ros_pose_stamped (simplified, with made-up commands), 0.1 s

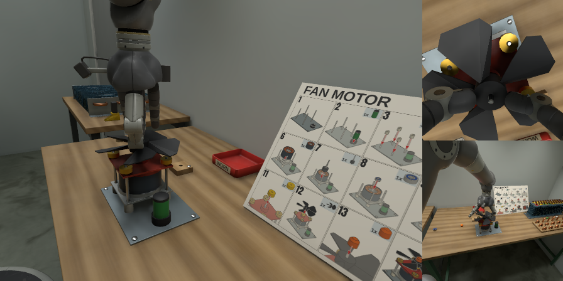R 447 -408 938, 2 3 -100, 54 84 3, 31, tips 0 -30 158, 30 108 170, 0 24 161, -30 107 170. Camera 223 -852 1111, 66 67 -33, 73 -69 5
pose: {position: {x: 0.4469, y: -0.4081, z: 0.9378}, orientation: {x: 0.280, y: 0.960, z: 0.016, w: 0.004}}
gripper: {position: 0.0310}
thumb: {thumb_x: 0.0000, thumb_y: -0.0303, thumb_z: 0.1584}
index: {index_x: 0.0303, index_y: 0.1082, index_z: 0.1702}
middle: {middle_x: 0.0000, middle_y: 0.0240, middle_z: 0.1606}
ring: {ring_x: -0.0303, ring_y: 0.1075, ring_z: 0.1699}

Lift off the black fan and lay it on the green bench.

pose: {position: {x: 0.4470, y: -0.4082, z: 0.9387}, orientation: {x: 0.280, y: 0.960, z: 0.017, w: 0.004}}
gripper: {position: 0.0165}
thumb: {thumb_x: 0.0000, thumb_y: -0.0192, thumb_z: 0.1540}
index: {index_x: 0.0303, index_y: 0.1090, index_z: 0.1698}
middle: {middle_x: 0.0000, middle_y: 0.0069, middle_z: 0.1524}
ring: {ring_x: -0.0303, ring_y: 0.0995, ring_z: 0.1749}
